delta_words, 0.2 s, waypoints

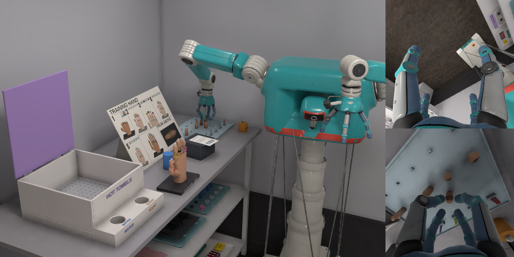R 72 859 2386, -1 100 -1, 94 1 -33, 29, tips 0 -21 123, 21 0 123, 0 21 123, -21 0 123. L 495 572 1452, 0 100 0, -93 0 36, 126, tips 0 73 123, 73 0 123, 0 -73 123, -73 0 123. Base. Camera 921, 0 36 93, 100 0 0

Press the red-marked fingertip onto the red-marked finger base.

R down 15 ccw 5 open 1t500500500i501500500m500501500r499500500 B500500500
